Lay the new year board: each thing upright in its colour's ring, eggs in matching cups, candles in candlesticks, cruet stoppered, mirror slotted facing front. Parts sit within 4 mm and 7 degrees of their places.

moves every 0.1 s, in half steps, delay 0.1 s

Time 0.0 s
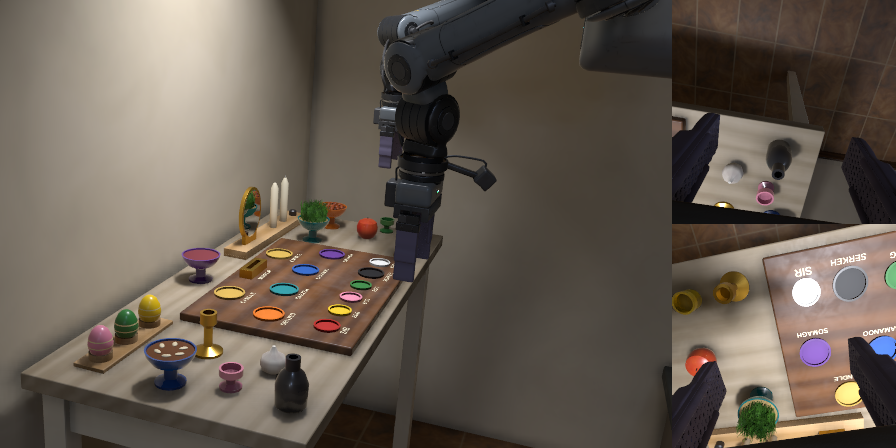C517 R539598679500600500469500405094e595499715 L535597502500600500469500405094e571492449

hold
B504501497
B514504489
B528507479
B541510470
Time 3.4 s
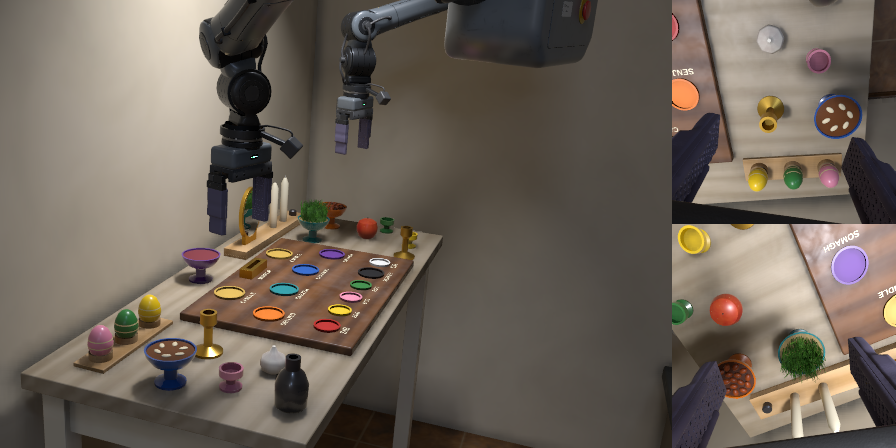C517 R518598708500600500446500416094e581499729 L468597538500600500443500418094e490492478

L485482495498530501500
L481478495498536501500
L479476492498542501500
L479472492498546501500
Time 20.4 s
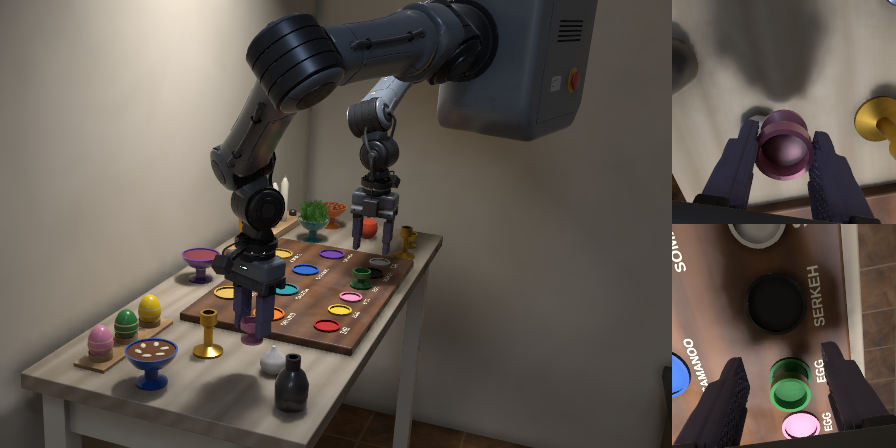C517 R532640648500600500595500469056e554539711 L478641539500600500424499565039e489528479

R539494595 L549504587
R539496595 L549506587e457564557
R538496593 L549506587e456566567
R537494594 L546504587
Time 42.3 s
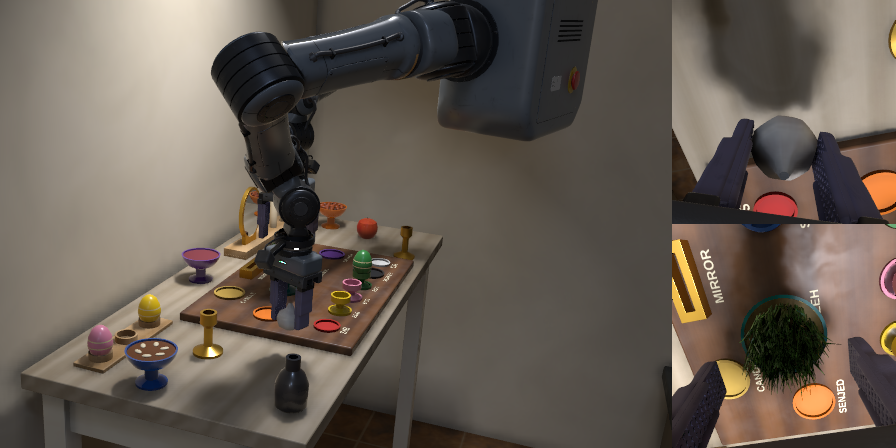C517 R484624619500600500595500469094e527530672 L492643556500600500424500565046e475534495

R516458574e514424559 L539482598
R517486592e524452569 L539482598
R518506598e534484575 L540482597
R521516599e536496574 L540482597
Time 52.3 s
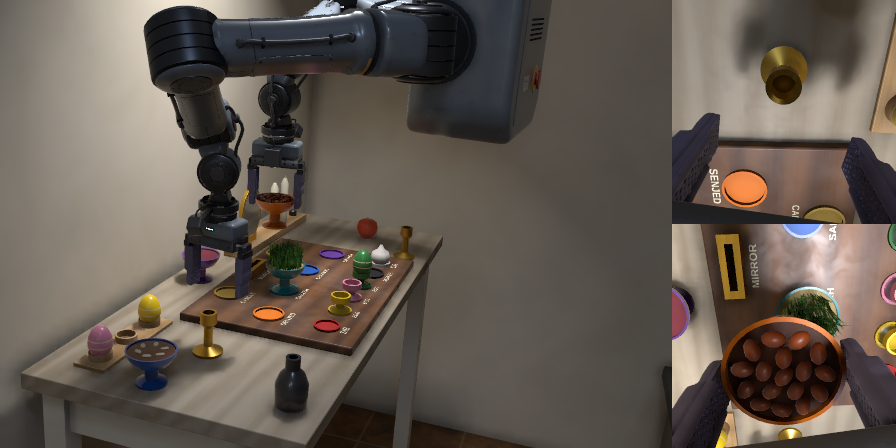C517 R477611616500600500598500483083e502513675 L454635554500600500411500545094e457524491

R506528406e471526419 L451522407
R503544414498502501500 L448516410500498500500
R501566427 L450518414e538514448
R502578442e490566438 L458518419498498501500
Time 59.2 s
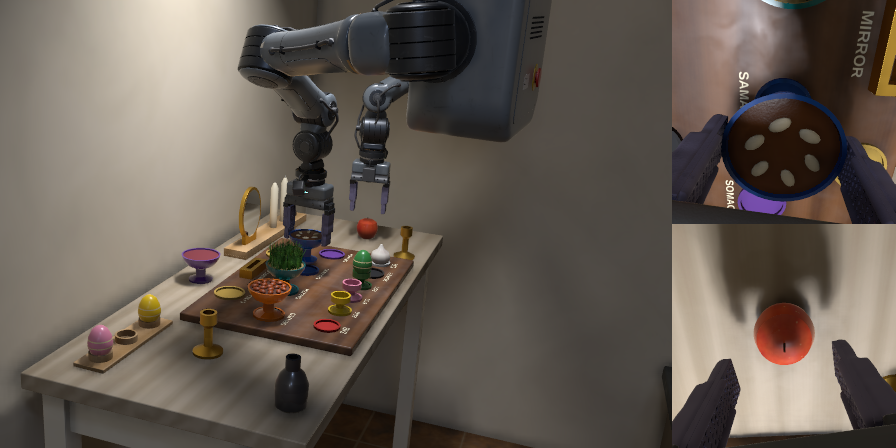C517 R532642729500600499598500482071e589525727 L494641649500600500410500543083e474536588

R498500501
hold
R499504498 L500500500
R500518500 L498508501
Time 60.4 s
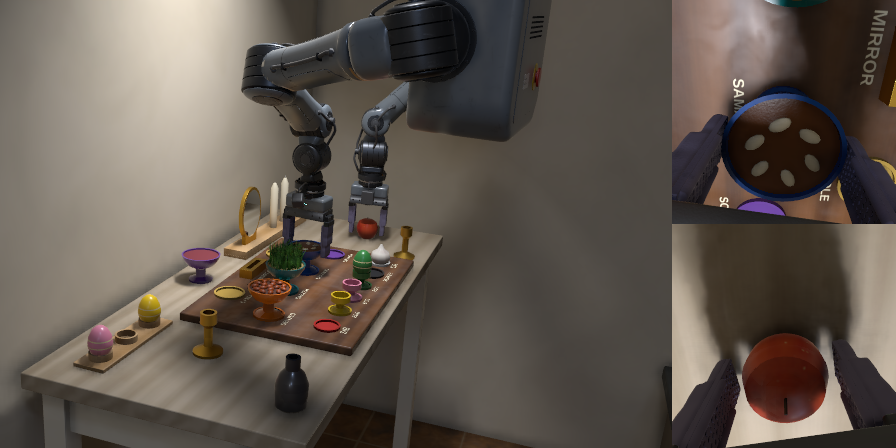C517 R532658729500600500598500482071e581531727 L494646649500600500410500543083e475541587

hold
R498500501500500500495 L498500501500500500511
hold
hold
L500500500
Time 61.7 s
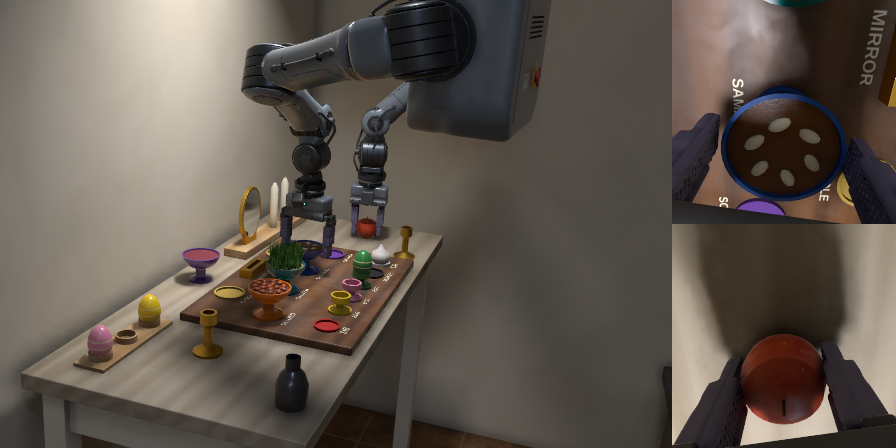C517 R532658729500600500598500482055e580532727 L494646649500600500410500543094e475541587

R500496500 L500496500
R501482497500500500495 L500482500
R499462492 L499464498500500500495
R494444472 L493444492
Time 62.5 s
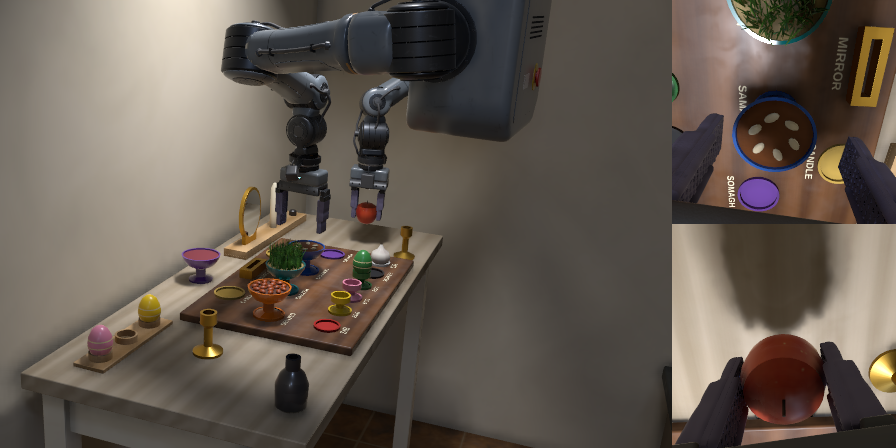C517 R529642712500600500598500482055e586527727 L487627640500600501410499543084e463531577

R482482398 L442466423498500501495e451440430
R482484398e447506500 L439480420e458460426
R486486397 L441492415499500498495e460480419
R480482399 L438498418
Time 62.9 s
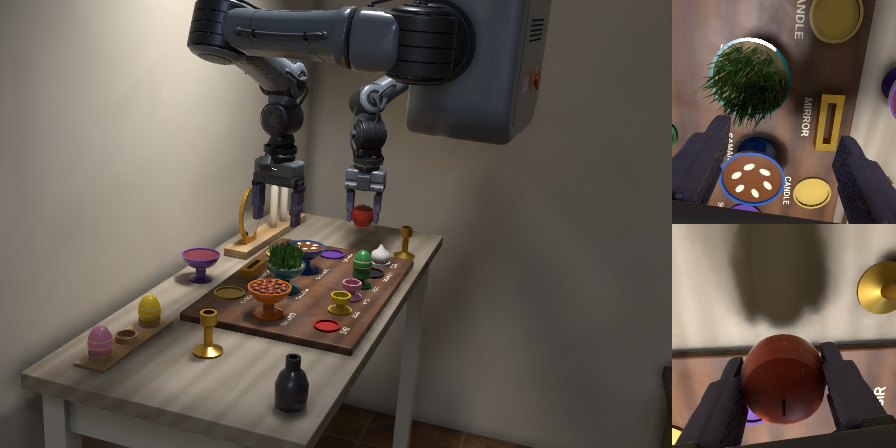C517 R526638690500600500598500482055e575528727 L474621622500600500410500543074e453521560

R484486397 L438506416500500500495
R483484395 L440510416
R483484395 L438512418500500500495
R484484397e393514462 L438516418
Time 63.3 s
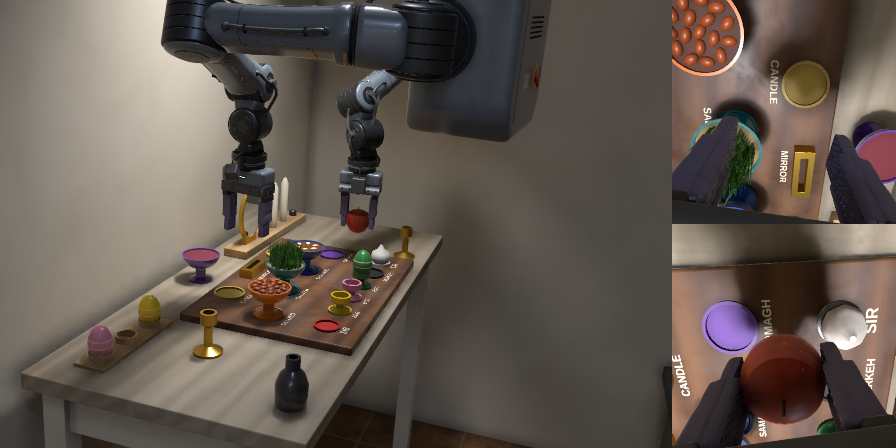C517 R522635667500600500598500482055e556532723 L461623604500600501410500543064e448520540

R482484398 L440520417498500501495
R483484400 L439522420
R484484397e390510431 L439522420500500500500
R484484397e385492416 L440520417
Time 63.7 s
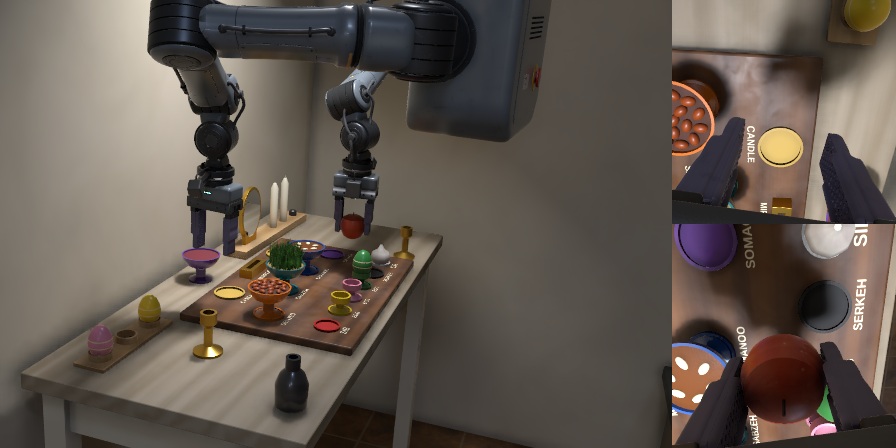C517 R518631644500600500598500482055e532535711 L447628586500600500410500543059e448521523

R482484398e391486405 L440520416
R482492398e400482396 L439520420500500500500
R484502397e414490393 L441522419
R485514399 L441522419
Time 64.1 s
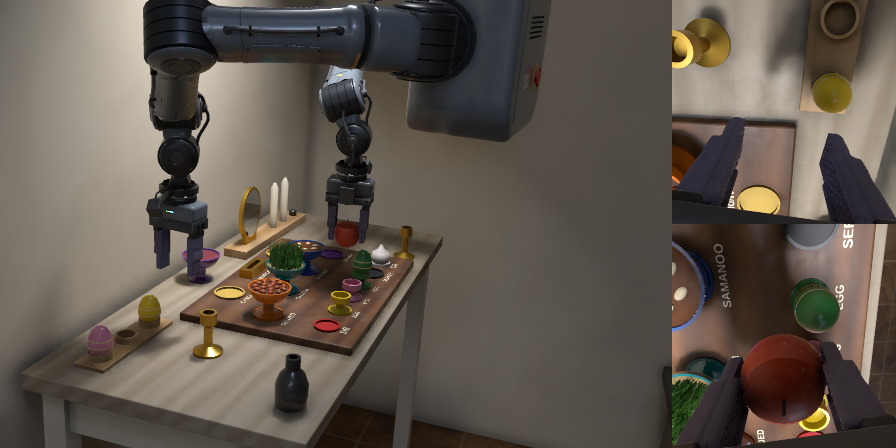C517 R514630621500600500598500482055e509532688 L434633567500600500410500543059e450522509

R485524399 L441522419
R483532400 L438522418
R484536402 L440520417
R484536404 L444520422
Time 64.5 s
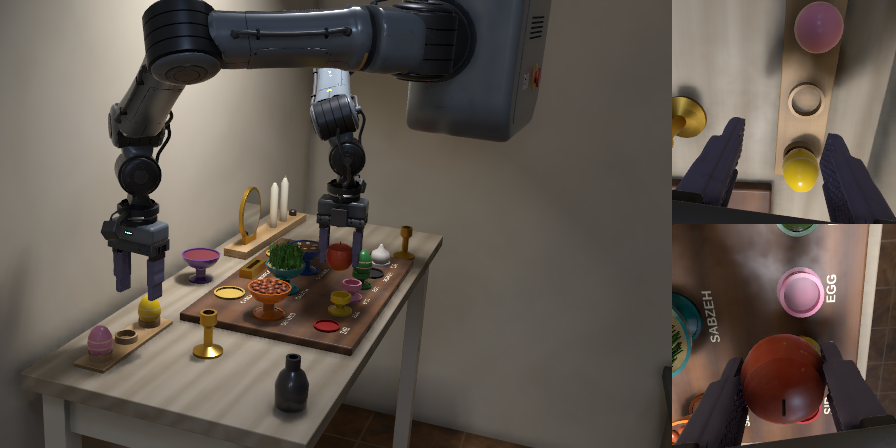C517 R511637599500600500598500482055e501540666 L420637549500600500410500543059e453523500

R485536405 L449520431
R484534408e493526405 L459514447
R487534417 L473508465
R491532446e509532448 L488504483
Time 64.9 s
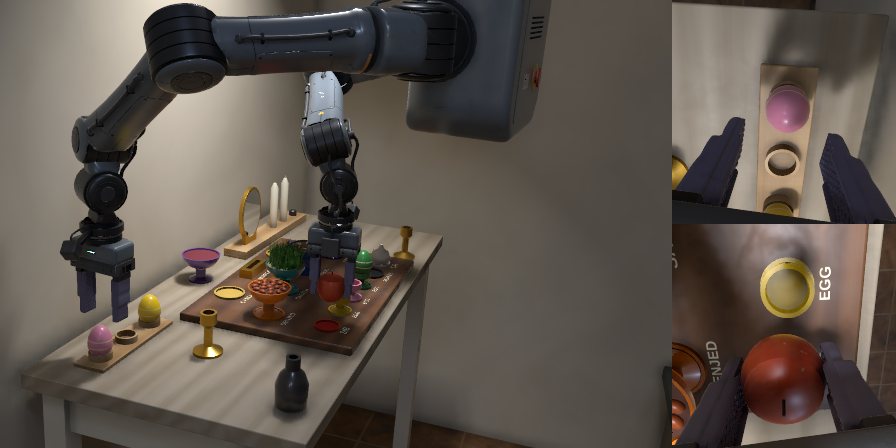C517 R508645579500600500598500482055e500547646 L411641537500600500410500543059e454525497

R496528476
R498518494
hold
hold
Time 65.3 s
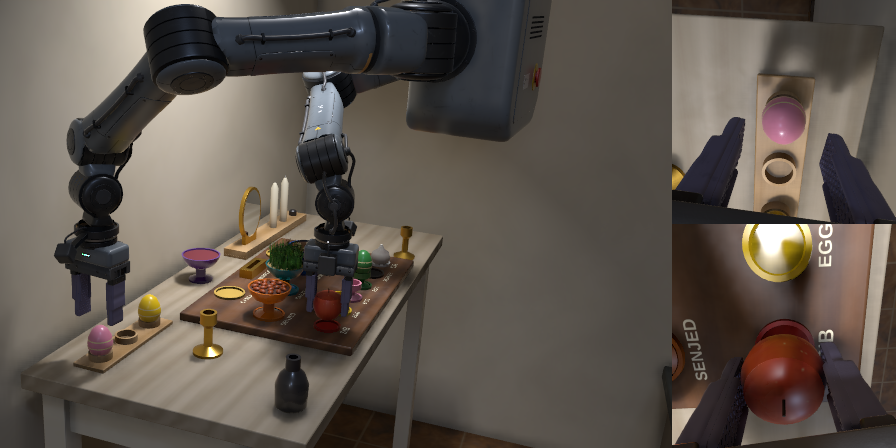C517 R507649576500600500598500482055e501551643 L411641536500600500410500543059e454525497

hold
hold
R502510499 L501516502
R503520501 L501534502
R503522501 L503548501
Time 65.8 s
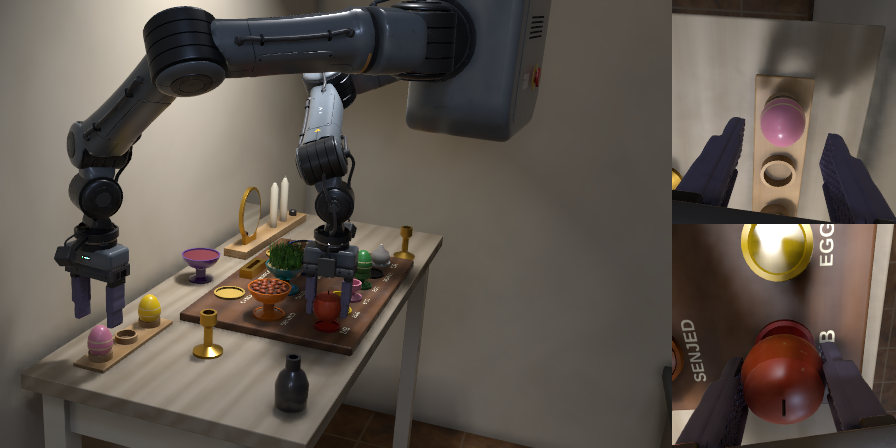C517 R507651576500600500598500482055e501552643 L411645537500600500410500543059e454527498

R500516500 L500554500
R500508500 L500546500
L500532500
R500500500 L500516500
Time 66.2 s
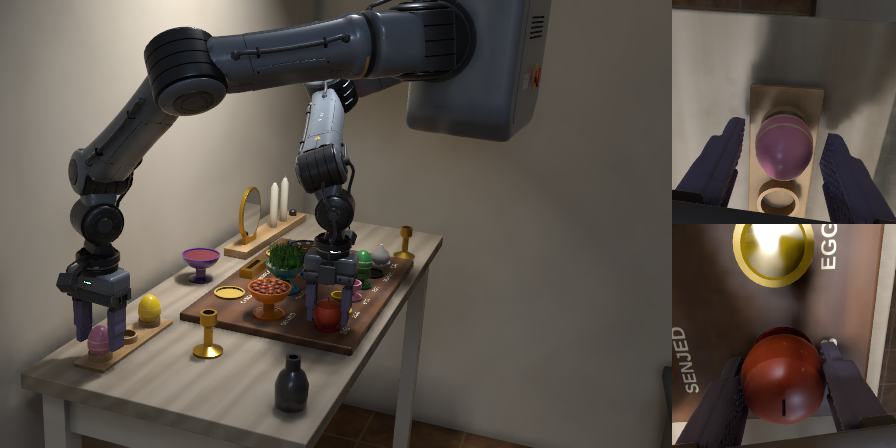C517 R507653576500600500598500482055e502553642 L411654537500600500410500543059e453534502

hold
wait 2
R500500500500500500517 L500500500500500500495
hold
hold
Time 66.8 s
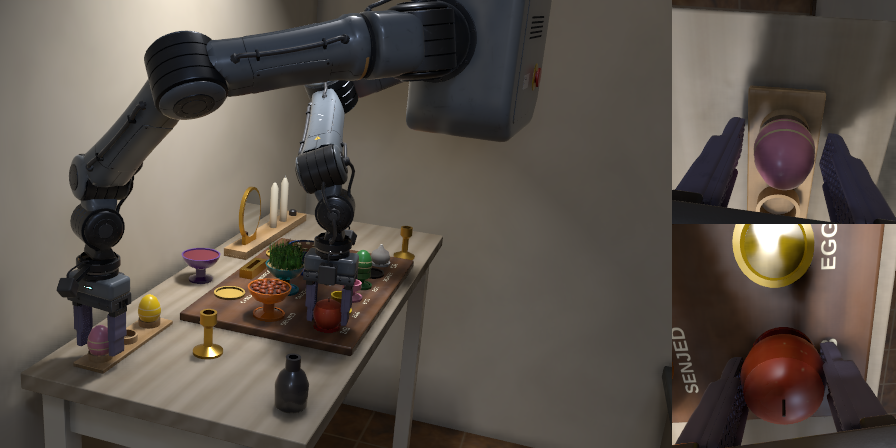C517 R507653576500600500598500482055e502553642 L411655537500600500410500543059e453534502

hold
L500500500500500500495
hold
L500498500500500500495
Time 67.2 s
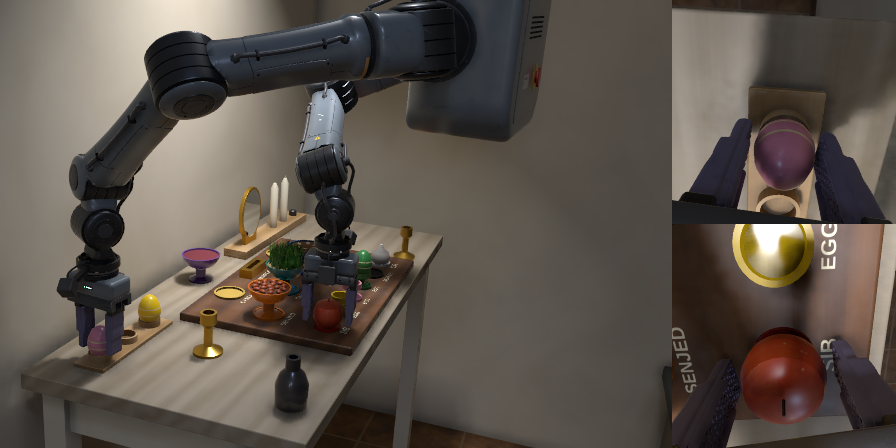C517 R507653576500600500598500482072e502553642 L411655537500600500410500543049e453534502

hold
L498500501500500500495
hold
L500500500500500500495
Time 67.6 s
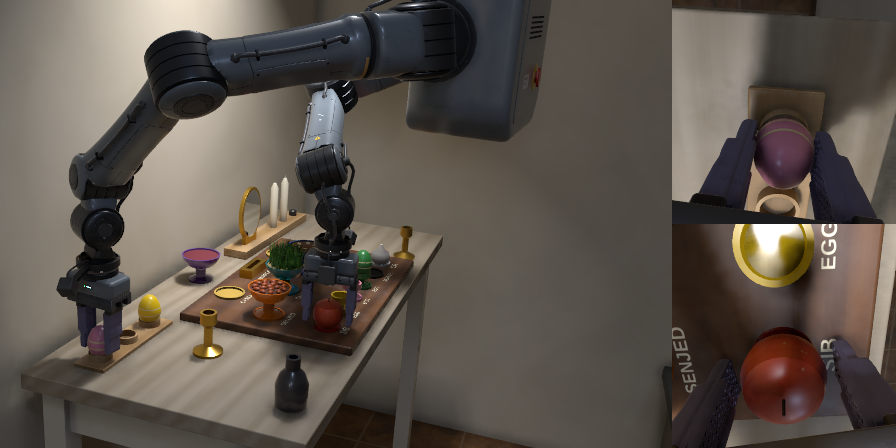C517 R507653576500600500598500482072e502553642 L411655537500600500410500543041e453534502

hold
R500490500 L500492500
R500474500 L500476500
R498458501 L509460507
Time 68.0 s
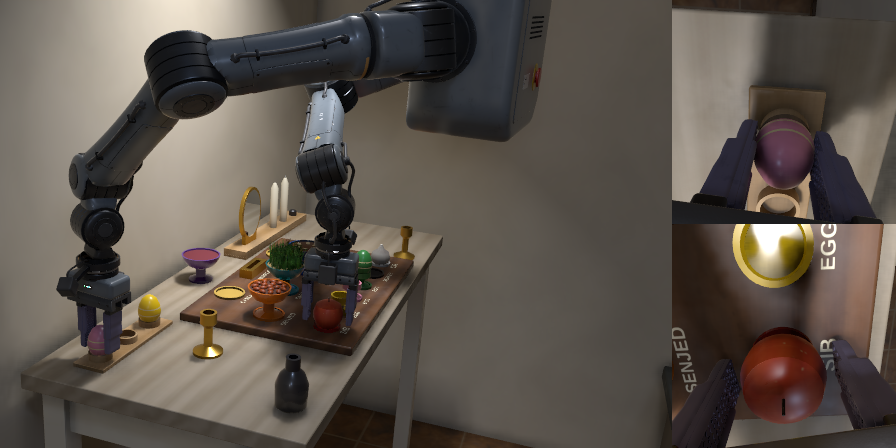C517 R507652576500600500598500482072e501552643 L411653537500600500410500543041e453532501

R498448501 L526452518
R507442512500500500495e486464516 L548454534e503468480
R516442539e481442530 L568460548e504472488
R525452568e487440552 L580466556
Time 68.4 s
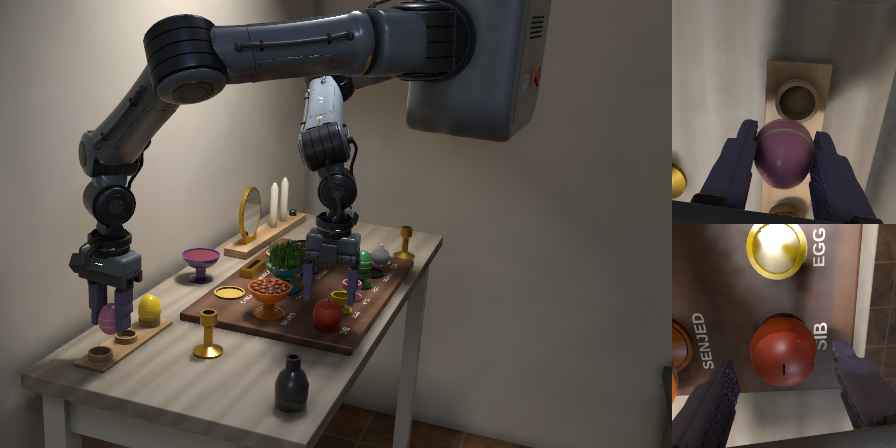C517 R508640578500600499598500482072e498543647 L419643542499600500410499543041e454526496

R534468588e493440569 L581468558
R539478596501500497495e502452576 L581470558
R538480599e512466585 L582474557
R538480599500500500495e522474590 L583480559
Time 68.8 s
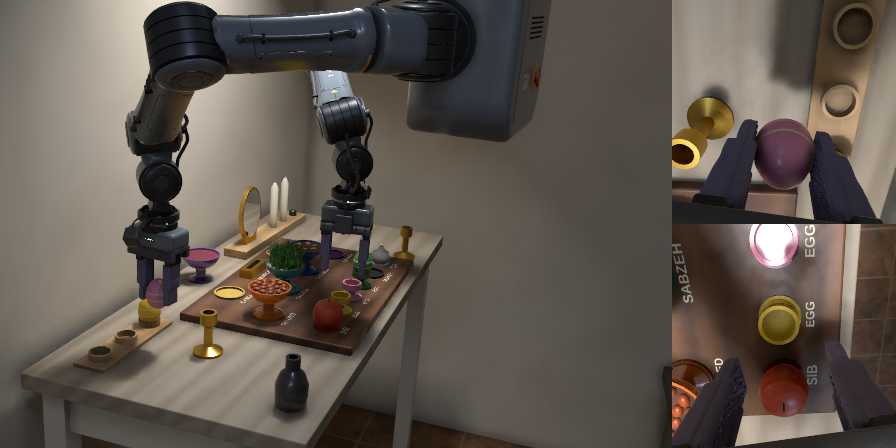C517 R516633597500600500598500482062e499533664 L437636555499600500410500543041e453524498

R541482600e530478595 L584488561
R540486598500500500495e540484598 L584494561
R540494598e555496604 L586498560
R539502601502500499495e567500608 L586498560
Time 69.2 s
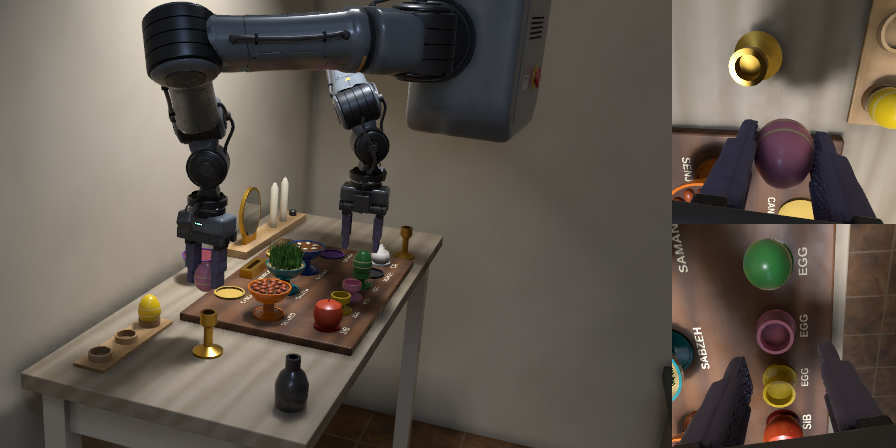C517 R524629619499600499598500482052e508529687 L456634568500600500410500543041e450526508

R539512601e579500607 L586498560
R538516599e604510611 L585498559
R540516598e630516612 L585498559
R541514600e645500601 L584498561
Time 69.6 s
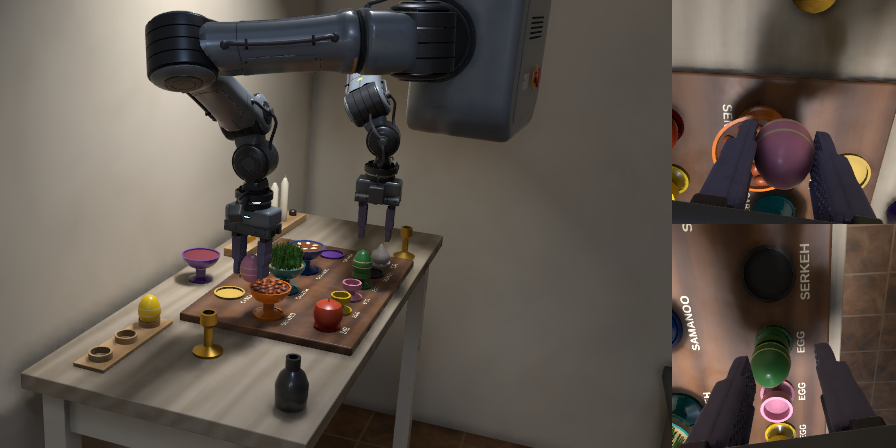C517 R533632641500600500598500482047e531531711 L475633582500600500410500543041e448530525

R541512600e654484585 L586500560
R538510599500500500500 L584502561
R537512595e680492550 L583506559
R537512595e687504524 L582510557
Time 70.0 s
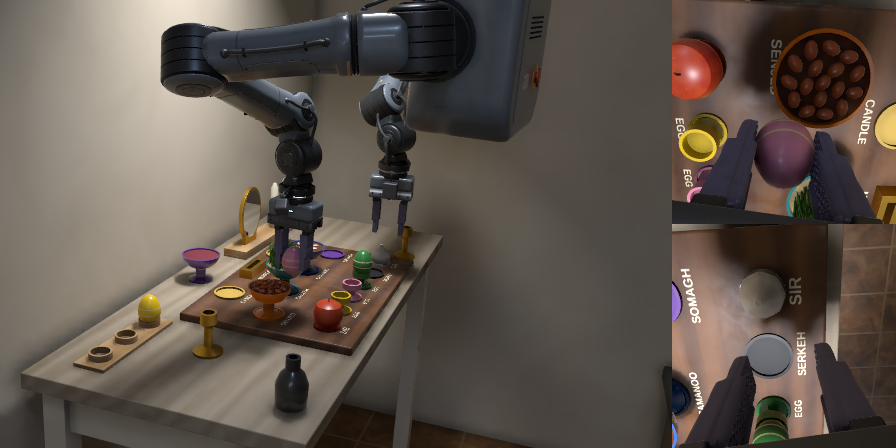C517 R541634663500600500598500482047e568528726 L494634595500600500410500543041e451535547

R540512598e677500502 L582512557e537510608
R541510600e651486488 L581514558e543502608
R537510597 L577514555e548516591
R532508582 L563516543e543522565
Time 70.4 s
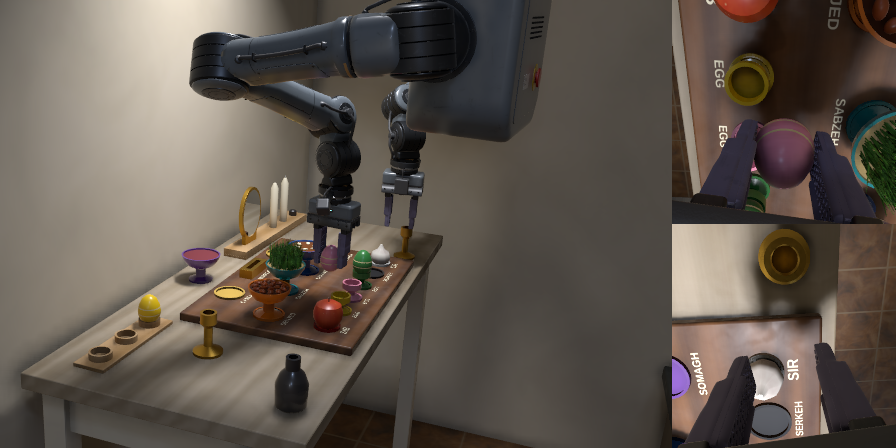C517 R550637685500600500598500482047e601526724 L512637608500600500410500543041e460538569

R521506558 L537522525
R512504534 L514522510
L503512501
hold
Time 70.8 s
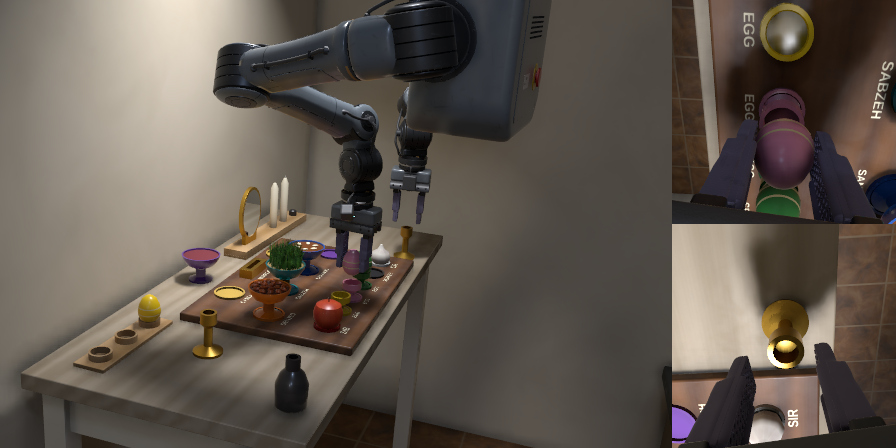C517 R555638696500600500598500482047e609524722 L519641613500600500410500543041e464542574

hold
R500500500
R500508500 L500506500
R500526500 L500516500
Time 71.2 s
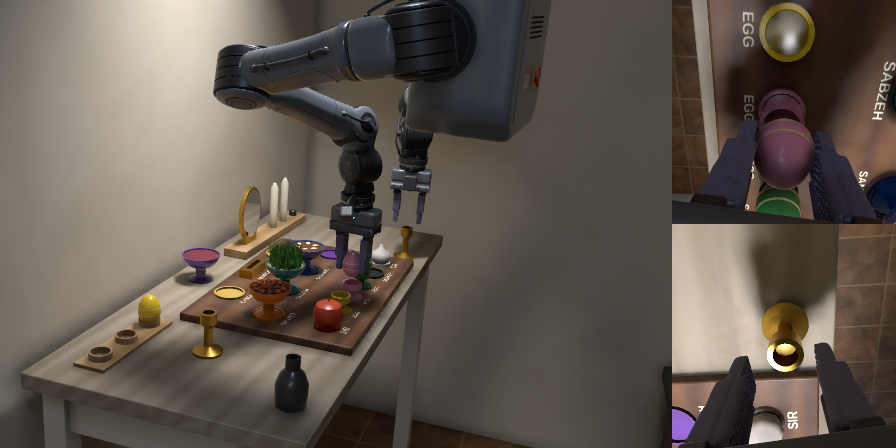C517 R555638696500600500598500482047e608524722 L519641613500600500410500543041e464542574

R502538499 L502522499
R500536500 L502522499
R501526502 L500518500
R500512500
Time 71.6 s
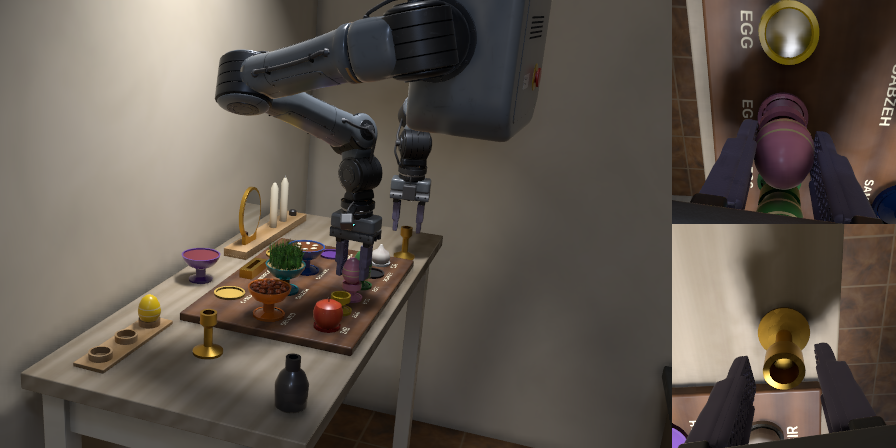C517 R555645696500600500598500482047e604526724 L519646613500600500410500543041e465545574

hold
hold
R498500501500500500495 L500500500500500500516
hold
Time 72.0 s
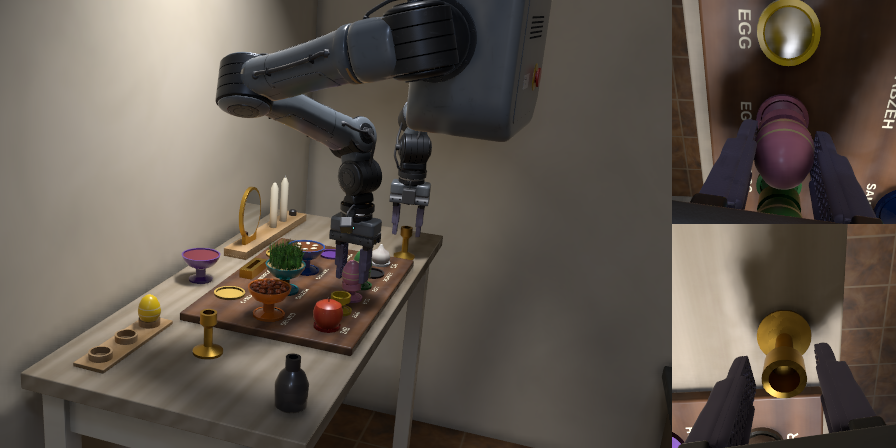C517 R555646696500600500598500482047e603526724 L519646613500600500410500543041e465545574

hold
hold
R500498500500500500495
hold
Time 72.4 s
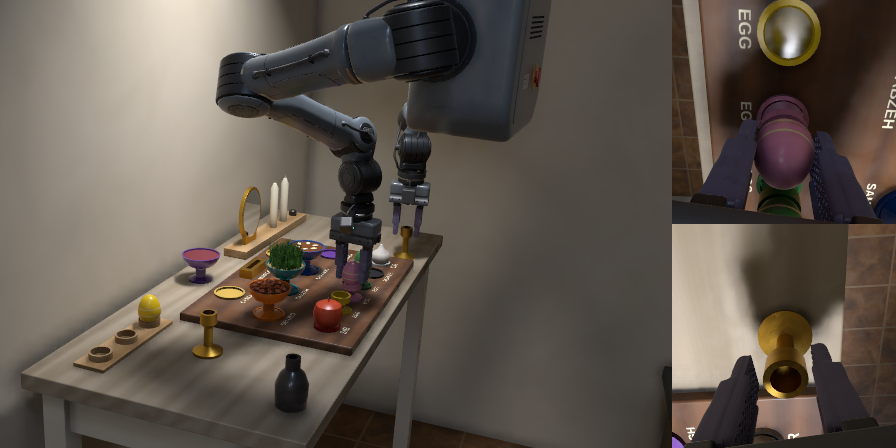C517 R555646696500600500598500482037e603526724 L519646613500600500410500543041e465545574

R500500500500500500495
hold
R500500500500500500495
hold
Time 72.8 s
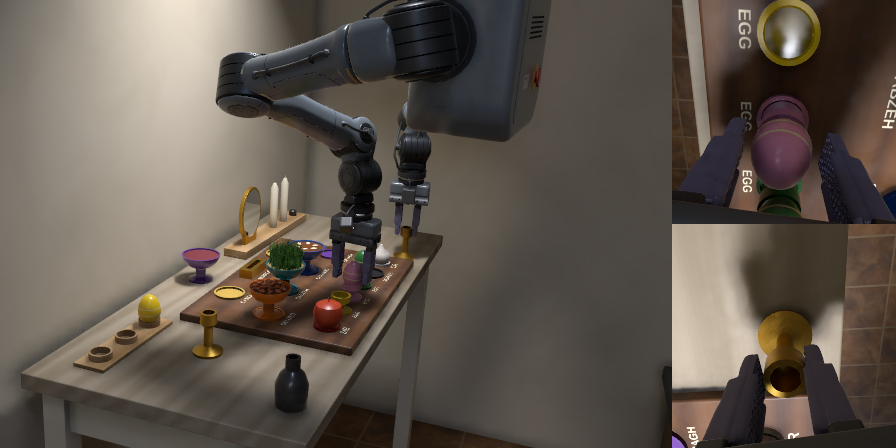C517 R555646696500600500598500482029e603526724 L519646613500600500410500543057e465545574

R500500500500500500495
hold
R500492500 L500492500
R497474499 L500476500
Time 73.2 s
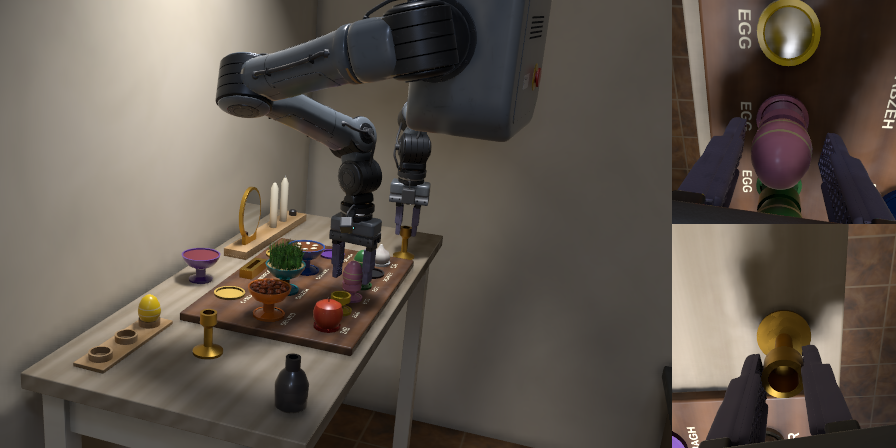C517 R555646696500600500598500482029e604526724 L519646613500600500410500543057e465545574

R482454496 L500462500
R457438488 L498450501e491464505
R431440480 L492442495500500500495e487444505
R411462473 L479436484e480422497
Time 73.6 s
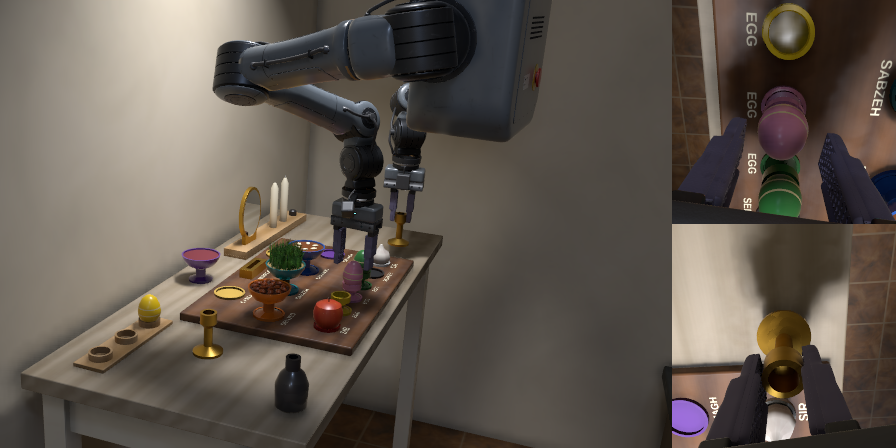C517 R546634694500600500598500482029e601525725 L519635612500600500410500543057e463537575

R399484468 L462448465e471426474
R394494466 L441480443e458456437
R397498467 L428506430500500500500e453492406
R395500468 L425514427500500500495e457506392
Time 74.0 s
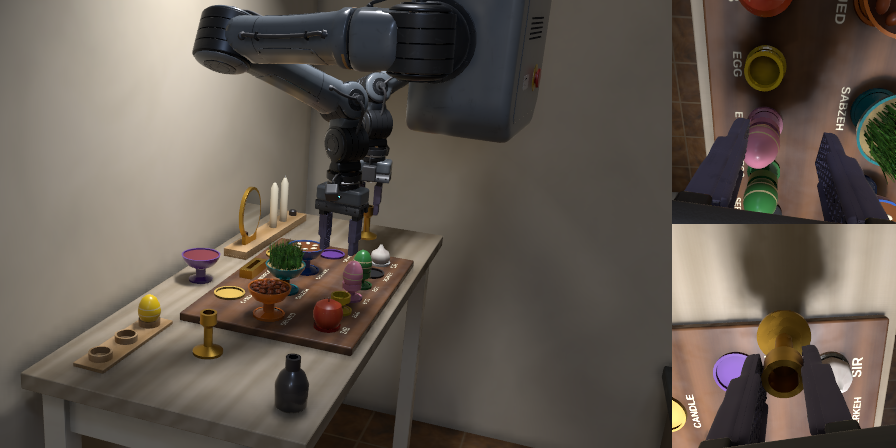C517 R523632687500600500598500482029e574528727 L507629601500600500410500543052e455527562

R397500469 L425514427e465498391
R397498469 L425512427e471488389
R395498470 L423512428e483486394
R395498468 L425514427e488486391
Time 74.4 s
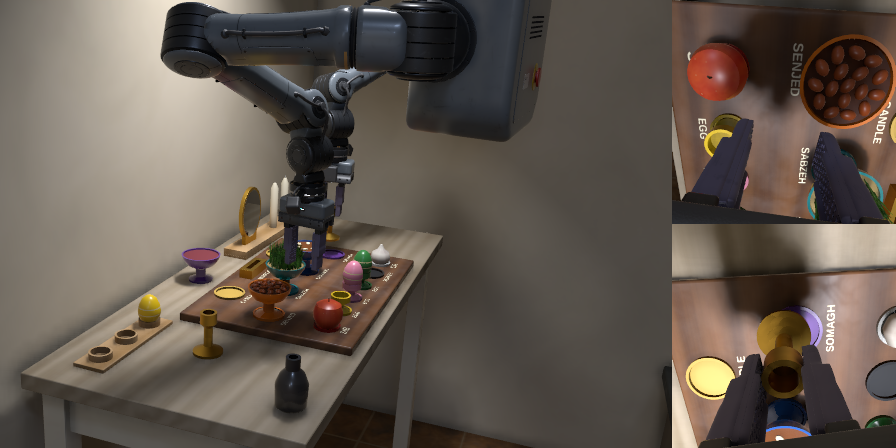C517 R500632680500600500598500482029e550530722 L490632585500600500410500543047e448525538

R399500468 L425512427e497484393
R404508471 L425512429e505494390
R422516477 L425514429e516512386
R455524487 L427514427e524518385
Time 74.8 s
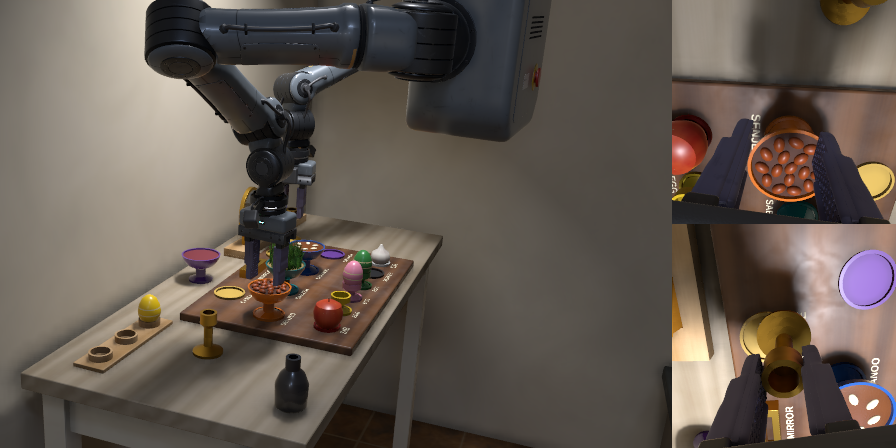C517 R480634673500600500598499482029e532532712 L473635569500600500410500543047e449524513

R481522494 L425512429
R497514499 L429512434e528502420
L439508443e529510432
L457508458
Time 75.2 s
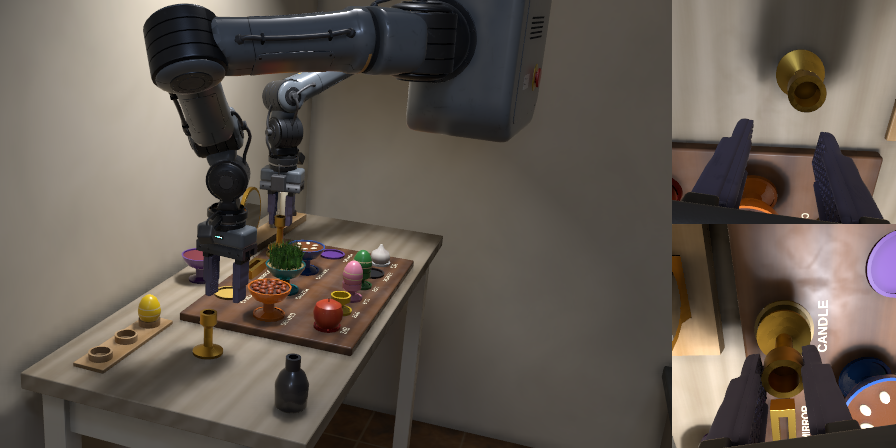C517 R477637672500600500598500482029e530534710 L458637554500600500410500543047e455526494

L477506477
L488502491
hold
hold
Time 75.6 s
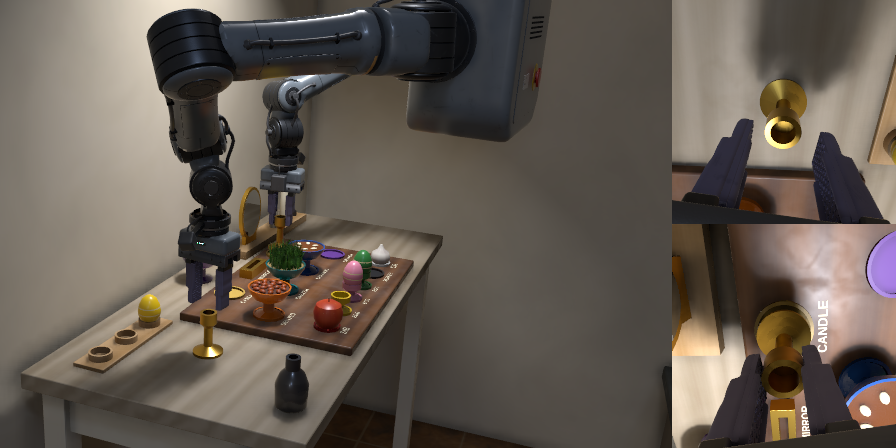C517 R478637672500600500598500482029e530534710 L454638551500600500410500543047e457526491

hold
hold
hold
L501500502
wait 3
R500508500 L500518500
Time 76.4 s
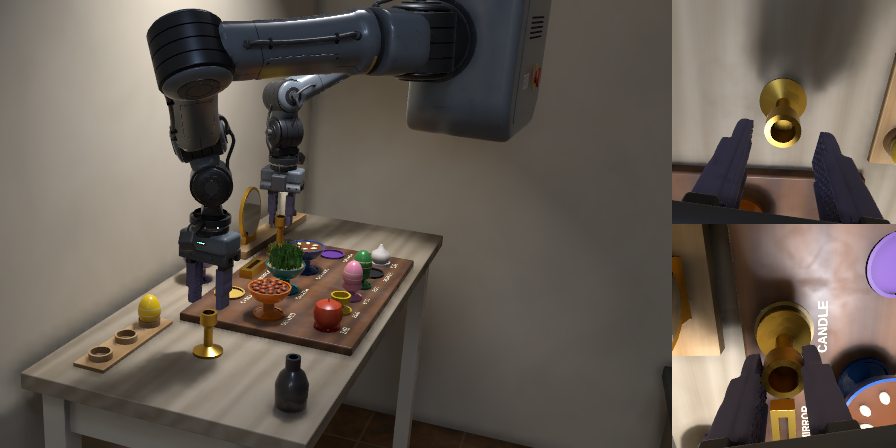C517 R477637672500600500598500482029e530534710 L455638551500600500410500543047e457526491

R500518500 L500536500
R500522500 L502540499
R500518500 L501532502
L499518503
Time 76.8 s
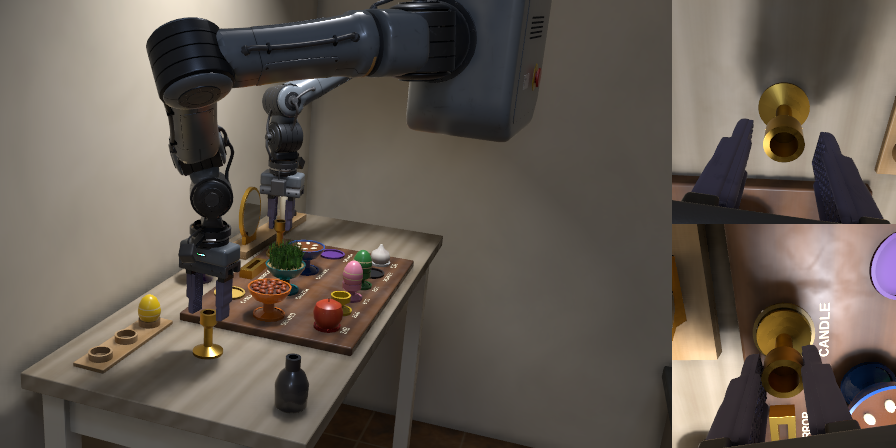C517 R477641672500600500598500482029e530536709 L455645551500600500410500543047e456531493

hold
R498500501
hold
R500502500500500500517 L500500500500500500495
hold
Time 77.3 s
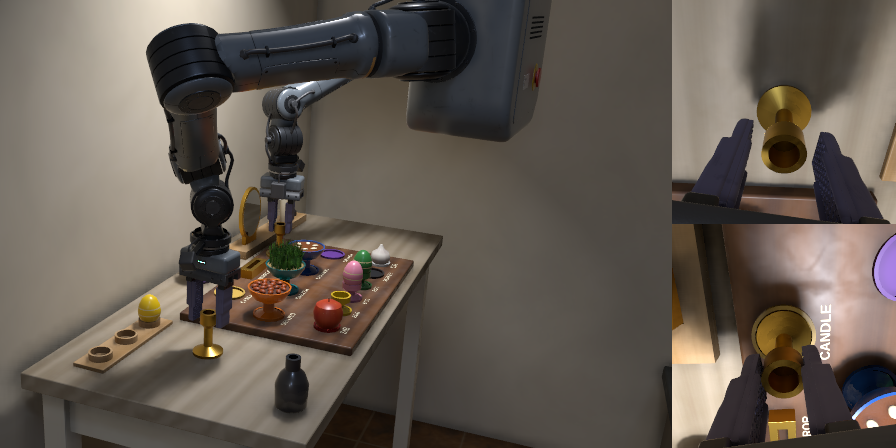C517 R478642672500600500598500482029e530536709 L455647552500600500410500543047e456531493

hold
hold
hold
L500498500500500500495
hold
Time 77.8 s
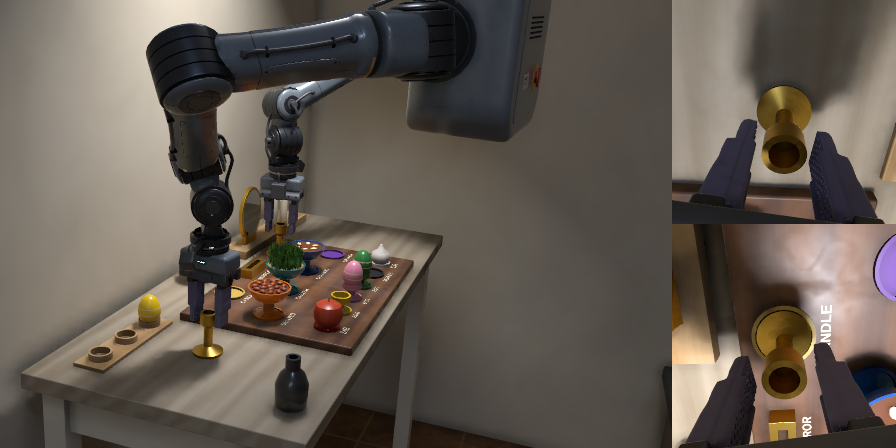C517 R478642672500600500598500482046e530536709 L455647552500600500410500543037e456531493

L500500500500500500495
hold
L500500500500500500495
hold
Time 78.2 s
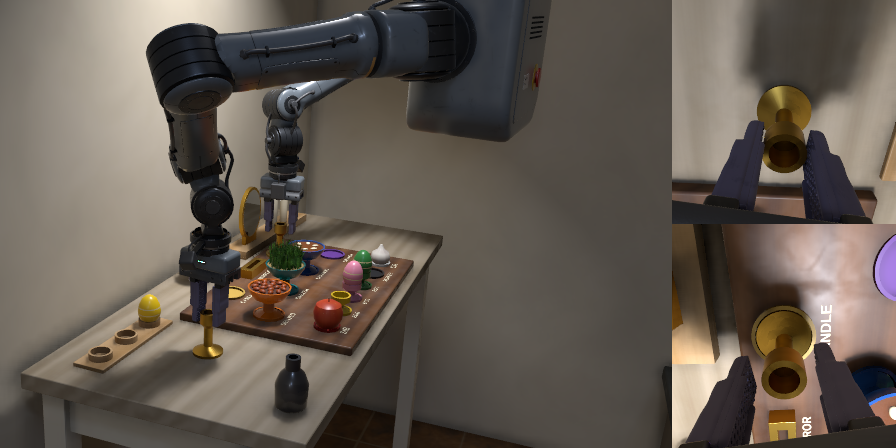C517 R478642672500600500598500482046e530536709 L455646552500600500410500543030e456531493

L500500500500500500495
R498496501 L500498500
R498482501 L498484501
R500462500500500500495 L498466505
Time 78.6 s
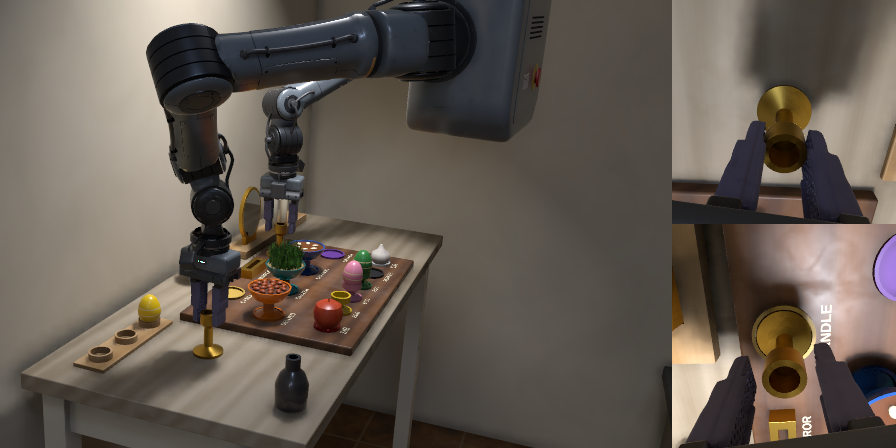C517 R477640672500600500598500482046e530536709 L455645552500600500410500543030e456530493

R500438500e507462512 L500450523
R500418500e510452516 L502442546
R496406506e507446512 L502450570e476476556
R488408513500502500500e501432508 L502464582e471482579
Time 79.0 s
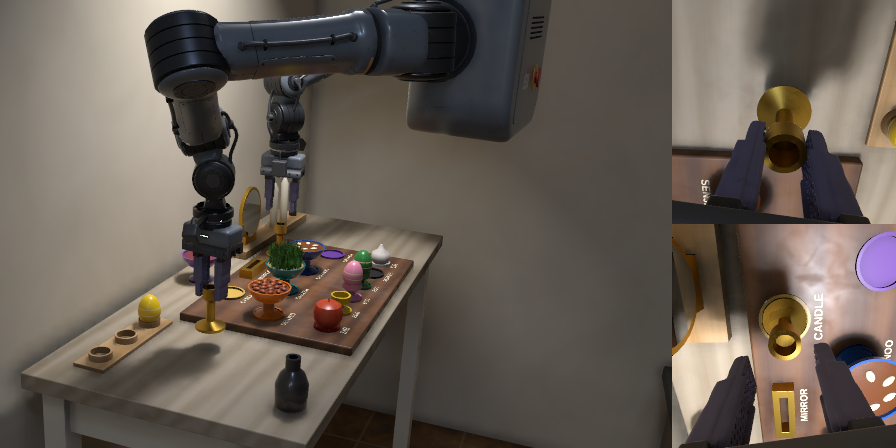C517 R477623673500600500598500482046e532526712 L455634561500600500410500543030e453525499

R460442538500508500500e490450497 L502482593
R437482561499514498500e478482487 L502494595
R429504568500516500495 L504500594
R432508565501514502500 L502498595
